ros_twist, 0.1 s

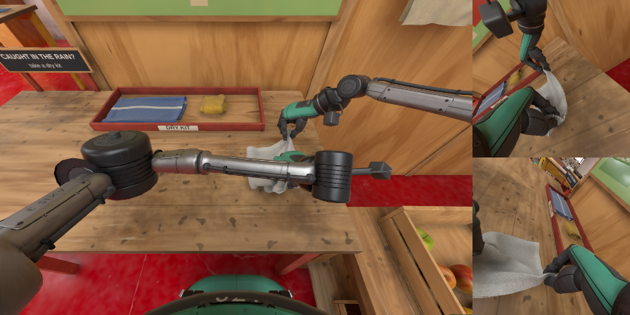R 539 -164 905, 2 0 -100, 49 87 1, 0, tips 13 38 125, 24 50 126, 6 53 126, -10 42 56, -22 42 51. L 371 -145 902, 0 -1 -100, -100 -8 0, 0, tips 13 -39 125, 24 -52 126, 5 -54 125, -10 -41 57, -22 -41 51. Base. Head 0 46. Camera 122 0 1318, 62 0 -78, 0 -100 0

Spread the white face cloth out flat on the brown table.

right_twist: {linear: {x: -0.003, y: 0.150, z: 0.160}, angular: {x: -0.01, y: 0.00, z: 0.16}}
right_gripper: {position: 0.000}
right_thumb: {thumb_x: 0.000, thumb_y: 0.000, thumb_z: 0.000}
right_index: {index_x: 0.000, index_y: 0.000, index_z: 0.000}
right_middle: {middle_x: 0.000, middle_y: 0.000, middle_z: 0.000}
right_ring: {ring_x: 0.000, ring_y: 0.000, ring_z: 0.000}
right_little: {little_x: 0.000, little_y: 0.000, little_z: 0.000}
left_twist: {linear: {x: 0.009, y: 0.146, z: 0.153}, angular: {x: -0.02, y: -0.02, z: -0.07}}
left_gripper: {position: 0.000}
left_thumb: {thumb_x: 0.000, thumb_y: 0.000, thumb_z: 0.000}
left_index: {index_x: 0.000, index_y: 0.000, index_z: 0.000}
left_middle: {middle_x: 0.000, middle_y: 0.000, middle_z: 0.000}
left_ring: {ring_x: 0.004, ring_y: -0.017, ring_z: -0.010}
left_little: {little_x: 0.000, little_y: 0.000, little_z: 0.000}
cmd_vel: {linear: {x: 0.000, y: 0.000}, angular: {z: 0.00}}
head: {pan: 0.00, tilt: 0.00}
